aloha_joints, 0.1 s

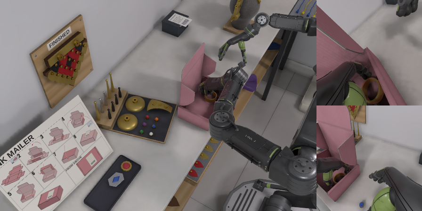R joints 100 74 -105 87 128 -55 -4, 490 -338 127, -22 50 -84, 96 28 -8, 96, tips 15 -12 123, 21 104 125, 4 106 125, -12 106 122, -28 104 102. L joints 79 -12 -92 70 43 -84 87, 505 -168 27, 0 1 -100, -100 -2 0, 67, tips 16 -7 124, 24 -89 125, 7 -89 126, -10 -41 58, -22 -40 52. Torso joints 325. Base. Camera 146 877 1262, 34 -54 -77, -85 -53 0
[1.382, -0.210, -1.610, 1.223, 0.744, -1.461, 1.524, 0.70, 0.016, -0.007, 0.124, 0.024, -0.089, 0.125, 0.007, -0.089, 0.126, -0.010, -0.041, 0.058, -0.022, -0.040, 0.052, 1.751, 1.294, -1.834, 1.525, 2.233, -0.953, -0.076, 1.00, 0.015, -0.012, 0.123, 0.021, 0.104, 0.125, 0.004, 0.106, 0.125, -0.012, 0.106, 0.122, -0.028, 0.104, 0.102, 0.325, 0.000, 0.000, 0.000]

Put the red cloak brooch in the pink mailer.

[1.382, -0.210, -1.610, 1.223, 0.744, -1.460, 1.524, 0.72, 0.016, -0.005, 0.124, 0.024, -0.089, 0.125, 0.007, -0.089, 0.126, -0.010, -0.041, 0.062, -0.021, -0.039, 0.056, 1.751, 1.294, -1.834, 1.525, 2.233, -0.953, -0.076, 1.00, 0.015, -0.012, 0.123, 0.021, 0.106, 0.125, 0.004, 0.106, 0.125, -0.012, 0.106, 0.122, -0.028, 0.104, 0.103, 0.325, 0.000, 0.000, 0.000]
